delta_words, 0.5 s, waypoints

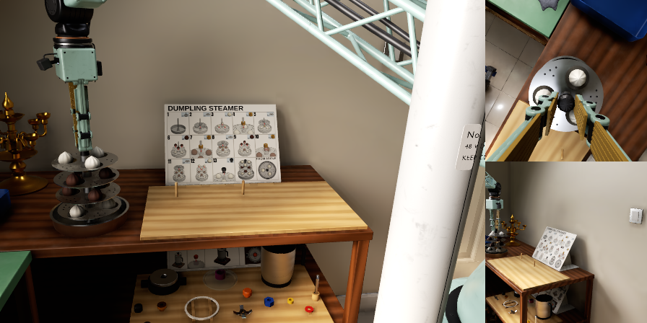R -419 302 1029, 0 100 0, -53 0 85, 33. Camera 546, 1 32 95, 100 -3 0

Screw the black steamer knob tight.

R right 0 cw 9 close 11
